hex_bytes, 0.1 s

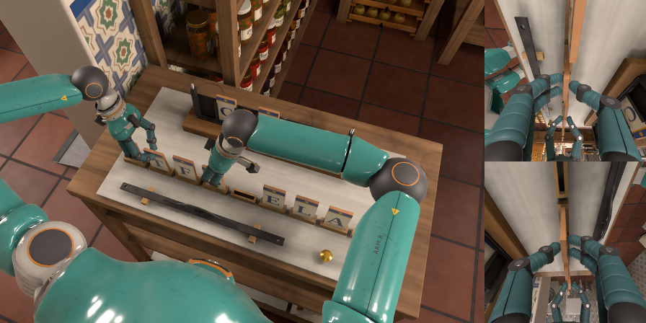R -92 825 454, -32 94 12, -36 0 -93, 10, tips 0 -15 145, 12 12 147, -12 13 147. L -254 819 511, 32 94 -12, 36 0 93, 9, tips 0 14 145, 12 -12 147, -12 -13 147. Base. Camera 941, -2 86 50, 100 2 0

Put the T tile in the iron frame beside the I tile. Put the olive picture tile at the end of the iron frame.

800800800800800800FA780080F8008007ED8008007ED8008067FF80A800800800FFF8007EE800800816800800813800800800800
